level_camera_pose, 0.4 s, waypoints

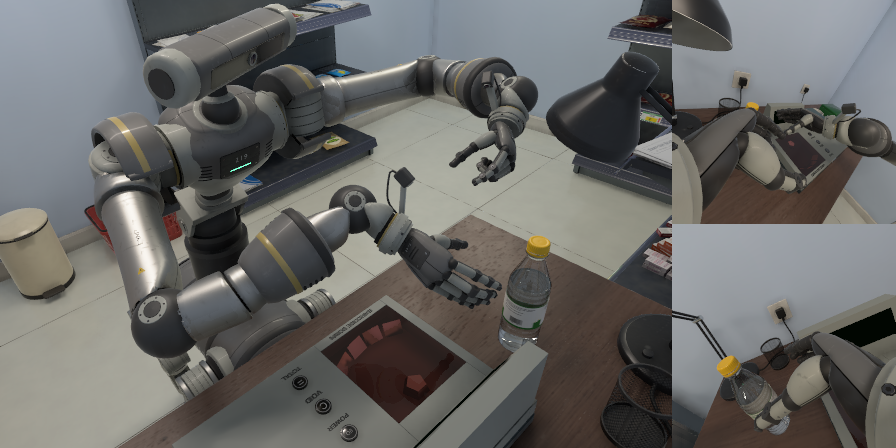R 181 471 541, 86 46 22, 23 4 -97, 81, tips 13 -10 103, 18 89 104, 3 90 105, -11 90 102, -24 88 86. L 198 410 714, -83 45 -31, -35 0 94, 36, tips 13 -6 105, 13 -73 105, 5 -37 63, -8 -34 56, -18 -33 50. Camera 661, -3 58 82, 100 6 0
R545618385586546522523504403081t500500500i500500500m500500500r500500500l500500500 L550602428417545469465500594036t500500500i500500500m500500500r500500500l500500500

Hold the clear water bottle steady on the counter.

R547619386586547521523500403081 L549603428416546473469500595036t500501500r500501499
